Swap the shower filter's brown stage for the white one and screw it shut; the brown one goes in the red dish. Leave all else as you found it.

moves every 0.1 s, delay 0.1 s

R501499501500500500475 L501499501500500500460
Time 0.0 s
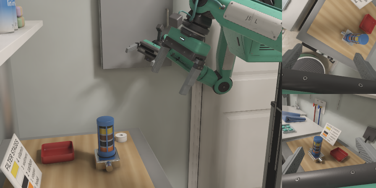C516 R501549562451511414417464543110e601594637 L520547451458591506446470579110e611526391

R499502496500501494500 L500501502503494500460
R495506488499502484500 L497505503509486499460
R491511478498505471500 L493510504516475497462
R487516469498509460500e467505453 L490515504522464495500
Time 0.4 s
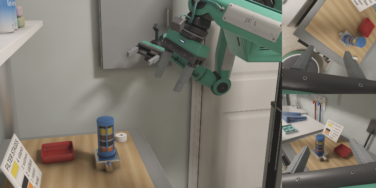C516 R499551559451518415413477545085e598595635 L519549452458591508436464568054e610527391

R485518465498514455500e465502441 L487520506526459493500
R486518464498518453500e465498436 L484525508528457492500
R487517466498521454500e468493436 L482527509529458490500e492530512
R487517466499524456500e464488454 L481528510529458488500e491538516
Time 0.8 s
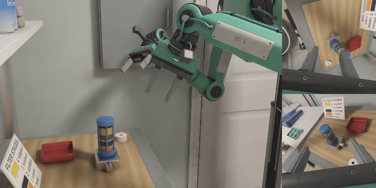C516 R493559543456547424428533562085e584595612 L513558454461590519409459504045e608533393

R487516466500527458500e455484482 L481528510528459486500e490541520
R487517467501529460500e447480499 L481528511528459485500
R486517468502532462500e443475500 L481529511528459483500
R487516468504535464500e444470496 L481529510527460481500
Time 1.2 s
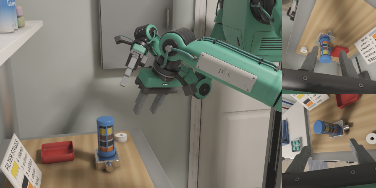C516 R487567528466573440487559579085e567589601 L504570458464587534421491439045e604549401

R487515467505537467500e445465491 L481528509526461479500
R488515467506539470500e448461486 L482528508526461477500
R488515467508541472500e450456481 L482528509525461475500
R488514467509542475500e453450475 L481527509524463474500
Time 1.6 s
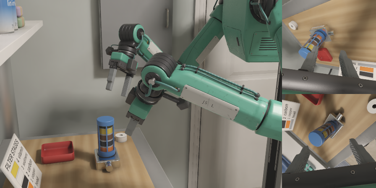C516 R481574514479591464555541572085e544575597 L495583461468582548471540413045e600565413

R488513468511543478500e458445469 L481527510524464472500
R487513468513545481500e463439462 L481529510524464470500
R489510472512540486500e473442460 L482528510523465469500
R492507479510531491500e485452463 L483527510522466468500
